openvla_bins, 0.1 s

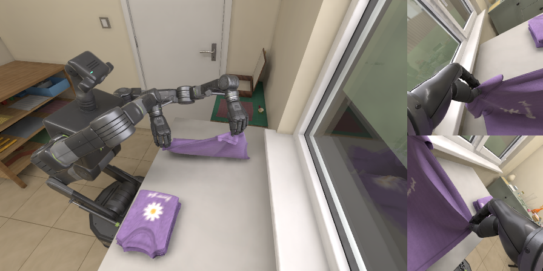R -167 40 852, 4 82 57, 43 50 -75, 0, tips 15 37 125, 21 49 125, 5 50 126, -12 47 122, -27 49 110. L 135 -13 828, 4 84 54, -29 -50 81, 0, tips 17 -38 124, 22 -51 126, 7 -48 124, -12 -47 122, -28 -49 109. Base. Camera 749, 1 -75 -66

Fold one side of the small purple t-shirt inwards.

133 123 123 126 126 125 0 128 128 128 128 128 128 128 128 128 128 128 128 128 128 128 131 118 129 125 125 125 0 128 128 128 128 128 128 128 128 128 128 128 128 128 128 128 128 128 128
